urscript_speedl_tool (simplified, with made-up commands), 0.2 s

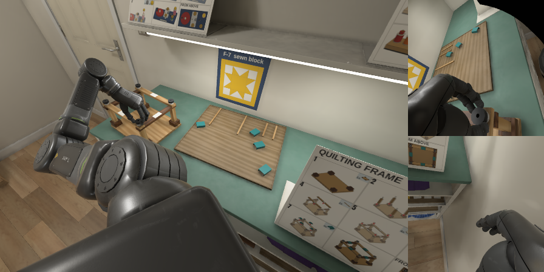R 431 414 -278, -24 97 -8, 92 26 30, 96, tips 15 -12 123, 21 106 124, 4 106 125, -13 107 122, -28 104 102. L -276 447 524, 0 100 1, -99 0 10, 22, tips 16 -29 125, 24 -65 126, 6 -66 126, -10 -42 56, -22 -42 51. Base. Head 62 46. Camera 618, 0 72 70, 100 0 0

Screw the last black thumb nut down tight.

right: speedl(in_tool([0.003, 0.001, -0.001, 0.00, 0.00, 0.00]), a=5)
right: rq_move(0)
right: set_thumb([0.000, 0.000, 0.000])
right: set_index([0.000, 0.000, 0.000])
right: set_middle([0.000, 0.000, 0.000])
right: set_ring([0.000, 0.000, 0.000])
right: set_little([0.000, 0.000, 0.000])
left: speedl(in_tool([0.001, 0.000, 0.001, 0.17, -0.02, -1.50]), a=5)
left: rq_move(193)
left: set_thumb([-0.005, 0.006, 0.000])
left: set_index([0.000, -0.011, 0.000])
left: set_middle([0.000, -0.016, 0.002])
left: set_ring([0.000, 0.000, 0.000])
left: set_little([0.000, 0.000, 0.000])
set_base([0.000, 0.000, 0.00])
set_head([0.00, 0.00])
